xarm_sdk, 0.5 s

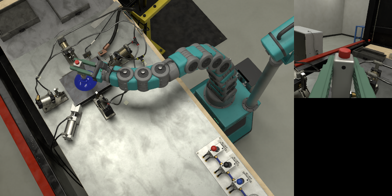R 692 -303 1044, 60 -80 -3, -80 -60 0, 30. Camera 802 502 2370, -19 -35 -92, -83 56 -4
arm.set_servo_cartesian([692.2, -303.3, 1044.0, 177.2, -88.2, -50.5])
arm.set_gripper_position(316)

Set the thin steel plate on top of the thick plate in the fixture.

arm.set_servo_cartesian([691.7, -303.3, 1034.3, 179.8, -88.1, -53.2])
arm.set_gripper_position(0)
